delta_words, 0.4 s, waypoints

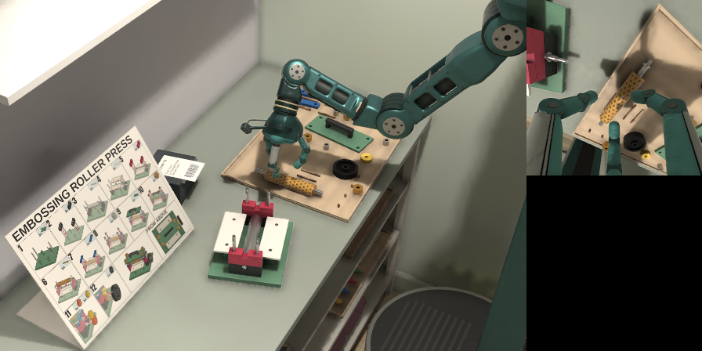R 62 1205 1460, 1 100 -1, 42 0 91, 58, tips 0 -37 153, 32 19 153, -32 18 153. Base. Camera 1303, 1 65 76, 100 -1 0

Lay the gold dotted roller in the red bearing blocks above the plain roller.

R right 26 down 19 away 23 tipaway 1 cw 4 tipleft 1t500500500i499500500m500500500 B500500500
